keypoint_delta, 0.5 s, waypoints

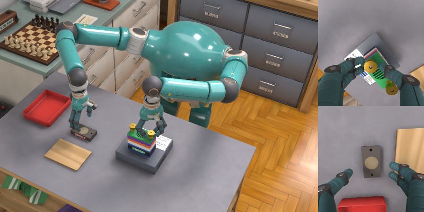R -277 1286 1275, 0 100 0, -45 0 -89, 78, tips 0 -48 145, 12 47 147, -12 47 147. L 10 1201 1133, 1 100 0, -93 0 -37, 29, tips 0 25 146, 12 -22 147, -12 -21 147. Base. Camera 1366, 2 68 73, 100 -3 0

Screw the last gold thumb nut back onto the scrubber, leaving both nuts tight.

R500500500502500504498500496t500500500i500501500m500500500 L500500500508500480493500519t500501500i500499500m500498500
